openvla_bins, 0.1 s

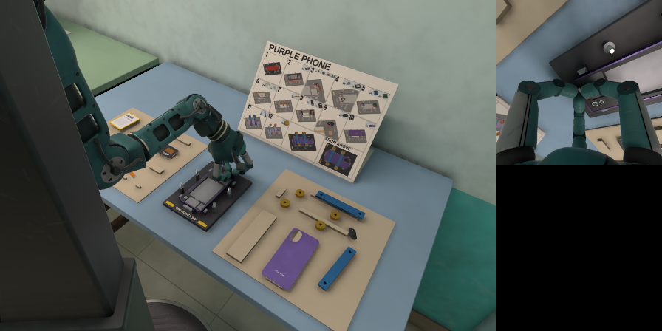R -50 25 988, 6 67 74, -100 -2 10, 7, tips 0 -12 136, 10 6 136, -10 6 136. Base. Camera 719, 6 -73 -68

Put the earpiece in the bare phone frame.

127 128 128 128 128 128 0 128 128 128 128 128 128 128 128 128 128 128 128
